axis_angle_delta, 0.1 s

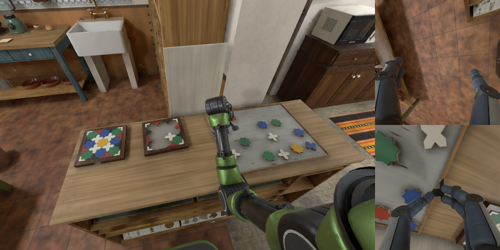R 582 -290 871, -1 1 -100, -44 90 1, 14, tips 0 -15 145, 12 16 147, -12 16 147. L 166 492 650, 13 42 -90, -27 -85 -44, 126, tips 0 75 145, 12 -74 147, -12 -74 146. Base. Head -12 47. Camera 110 -16 1499, 66 -14 -73, -21 -98 0

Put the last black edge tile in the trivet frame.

right position: 0.7 9.4 -0.1; rotation: 0.02 0.00 1.00 20.5; gripper: 0.0; thumb: 0.0 0.8 -0.3; index: 0.0 -0.6 -0.2; middle: 0.0 -0.6 -0.2
left position: 0.0 0.0 0.0; thumb: 0.0 0.0 0.0; index: 0.0 0.0 -0.1; middle: 0.0 0.0 0.0
base: 0.0 0.0 0.0
